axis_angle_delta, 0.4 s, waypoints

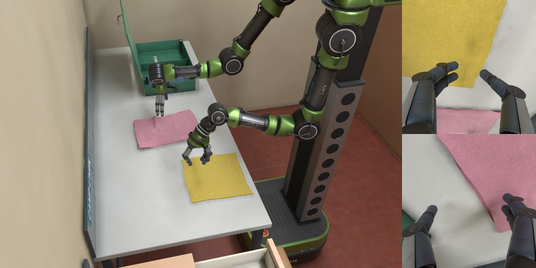R 592 -325 860, 0 1 -100, 39 92 1, 121, tips 0 -69 146, 12 69 147, -12 69 146. L 527 134 888, 6 1 -100, 99 15 6, 39, tips 0 29 146, 12 -28 147, -12 -28 147. Base. Camera 777 1190 1953, -19 -74 -65, -97 24 1

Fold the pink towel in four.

right position: 0.0 0.1 0.0; rotation: -0.12 -0.02 -0.99 0.8; gripper: 12.1; thumb: 0.0 0.0 0.0; index: 0.0 0.0 0.0; middle: 0.0 0.0 0.0
left position: 0.0 0.1 0.0; rotation: -0.95 0.30 0.08 0.1; gripper: 3.9; thumb: 0.0 -0.1 0.0; index: 0.0 0.1 0.0; middle: 0.0 0.0 0.0
base: -0.1 -1.3 0.0
